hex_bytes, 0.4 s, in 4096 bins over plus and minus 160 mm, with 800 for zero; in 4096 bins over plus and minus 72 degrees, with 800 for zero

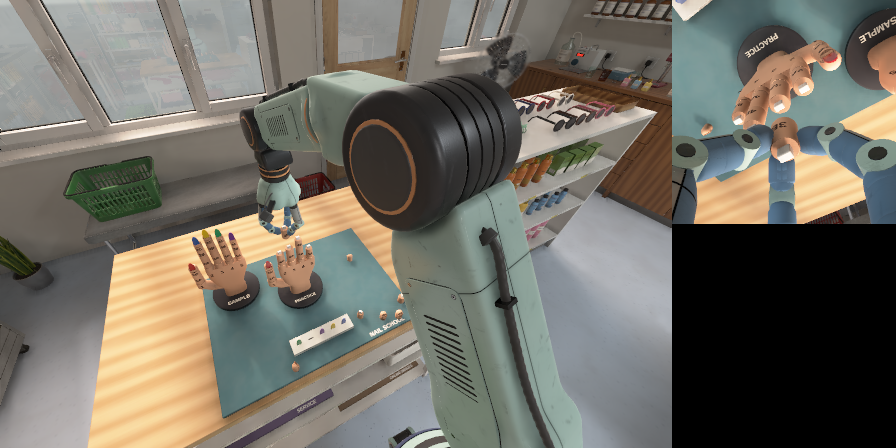R -123 448 468, 0 100 1, -82 0 58, 12, tips 0 -16 146, 13 10 146, -9 4 145. Base. Camera 712, 0 68 73, 100 0 0

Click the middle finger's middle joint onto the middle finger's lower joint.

81D7B281C800800800FFF80080080080E7E87F47EC82680D800800800
